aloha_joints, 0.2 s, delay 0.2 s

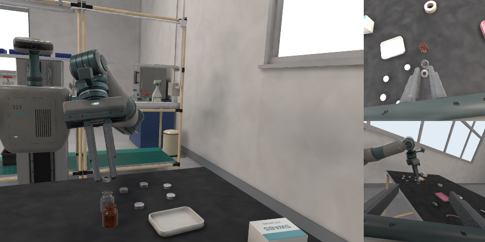R joints 53 43 -21 110 -86 51 -21, 682 -160 1010, 51 86 -7, 86 -50 11, 128. L joints 89 20 -51 57 -135 97 24, 884 276 915, 49 13 -86, 5 -99 -12, 21. Torso joints 452. Camera 1439 252 1114, -94 32 -15, 31 95 5
[1.549, 0.355, -0.888, 1.003, -2.364, 1.700, 0.412, 0.16, 0.929, 0.751, -0.370, 1.913, -1.507, 0.897, -0.367, 1.00, 0.452]

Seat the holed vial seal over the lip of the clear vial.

[1.497, 0.386, -0.896, 1.082, -2.423, 1.588, 0.457, 0.15, 0.929, 0.751, -0.370, 1.913, -1.507, 0.897, -0.367, 1.00, 0.452]
